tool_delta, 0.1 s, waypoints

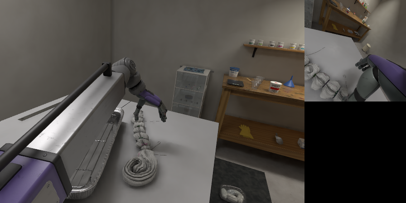R 20 349 665, 0 100 0, 97 0 23, 91, tips 15 -5 122, 21 100 120, 4 101 122, -13 101 120, -28 99 100. Camera 477, 3 39 92, 100 -9 0

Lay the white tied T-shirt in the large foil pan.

R528496547500501500501t500499500i500500500r500500500l500500500
